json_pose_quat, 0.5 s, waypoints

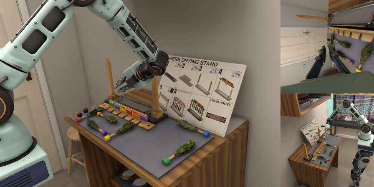R 523 146 194, -3 87 -49, 30 -46 -84, 13. Base. Camera -26 -653 529, 60 72 -36, 74 -67 -10
{"arm": {"position": [0.523, 0.146, 0.194], "rotation": [0.500, -0.853, -0.137, -0.061], "gripper": 0.013}, "base": [0.000, 0.000, 0.000]}

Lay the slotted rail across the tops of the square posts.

{"arm": {"position": [0.549, 0.215, 0.159], "rotation": [0.432, -0.770, -0.414, -0.220]}}
